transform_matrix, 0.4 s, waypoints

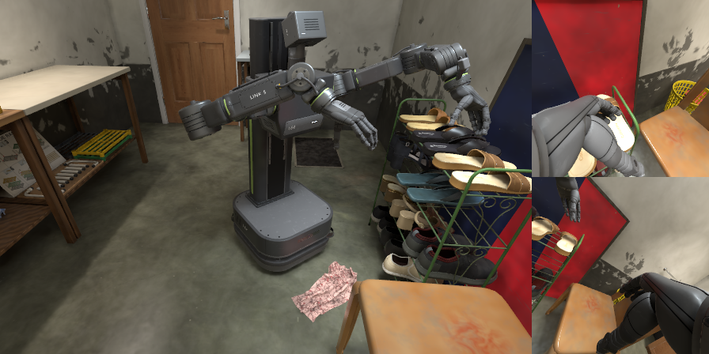R 539 -198 865, 26 14 -96, 86 41 30, 76, tips 12 -5 104, 17 83 105, 4 84 105, -11 84 103, -23 82 89. L 636 145 869, 29 -53 -80, -67 -71 22, 76, tips 13 5 104, 17 -84 105, 3 -83 105, -11 -84 102, -23 -84 88. Base. Camera 952 -728 1166, -71 47 -53, 55 84 1
right matrix: -0.428 0.865 0.262 0.539 0.904 0.405 0.138 -0.198 0.014 0.296 -0.955 0.865; gripper: 0.076; thumb: 0.012 -0.005 0.104; index: 0.017 0.083 0.105; middle: 0.004 0.084 0.105; ring: -0.011 0.084 0.103; little: -0.023 0.082 0.089
left matrix: 0.680 -0.674 0.291 0.636 -0.473 -0.705 -0.528 0.145 0.561 0.221 -0.798 0.869; gripper: 0.076; thumb: 0.013 0.005 0.104; index: 0.017 -0.084 0.105; middle: 0.003 -0.083 0.105; ring: -0.011 -0.084 0.102; little: -0.023 -0.084 0.088
base: 0.000 0.000 0.000

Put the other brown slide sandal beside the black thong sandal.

done
